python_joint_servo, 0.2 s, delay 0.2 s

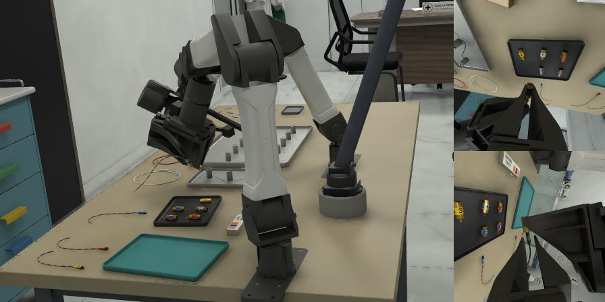R joints 29 25 99 22 24 16, 337 38 922, -24 91 -34, -42 22 88, 17. L joints 48 4 103 51 103 41, 304 47 914, 42 -12 -90, 10 99 -9, 11. Camera -271 1294 1333, 36 -89 -28, -93 -35 -9
right.servo_j([0.510, 0.437, 1.731, 0.385, 0.427, 0.277])
right.gripper.move(0.017)
left.servo_j([0.834, 0.062, 1.805, 0.882, 1.800, 0.711])
left.gripper.move(0.011)

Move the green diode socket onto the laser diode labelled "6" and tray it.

right.servo_j([0.514, 0.438, 1.735, 0.370, 0.430, 0.286])
right.gripper.move(0.000)
left.servo_j([0.834, 0.062, 1.805, 0.883, 1.800, 0.710])
left.gripper.move(0.001)
